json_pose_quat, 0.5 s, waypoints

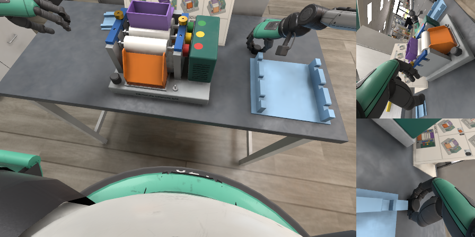R 664 -218 838, 28 -17 -95, 51 86 -1, 23, tips 16 27 124, 24 66 125, 6 65 125, -10 40 60, -21 40 54. L 462 409 1012, 49 -9 -87, -26 93 -24, 37, tips 15 -21 124, 24 -73 126, 6 -74 126, -10 -40 66, -21 -39 59. Base. Head 9 60. Camera 106 10 1299, 41 8 -91, 15 -99 -1
{"right": {"position": [0.664, -0.218, 0.838], "rotation": [0.159, 0.259, 0.952, -0.046], "gripper": 0.023, "thumb": [0.016, 0.027, 0.124], "index": [0.024, 0.066, 0.125], "middle": [0.006, 0.065, 0.125], "ring": [-0.010, 0.040, 0.060], "little": [-0.021, 0.040, 0.054]}, "left": {"position": [0.462, 0.409, 1.012], "rotation": [0.244, -0.160, 0.953, -0.086], "gripper": 0.037, "thumb": [0.015, -0.021, 0.124], "index": [0.024, -0.073, 0.126], "middle": [0.006, -0.074, 0.126], "ring": [-0.010, -0.040, 0.066], "little": [-0.021, -0.039, 0.059]}, "base": [0.000, 0.000, 0.000], "head": [0.152, 1.046]}

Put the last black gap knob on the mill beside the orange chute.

{"right": {"position": [0.651, -0.203, 0.895], "rotation": [0.161, 0.227, 0.960, -0.041], "gripper": 0.008, "thumb": [0.017, 0.048, 0.118], "index": [0.022, 0.055, 0.122], "middle": [0.006, 0.053, 0.121], "ring": [-0.010, 0.041, 0.057], "little": [-0.021, 0.041, 0.052]}, "left": {"index": [0.024, -0.072, 0.126], "little": [-0.021, -0.038, 0.059]}}
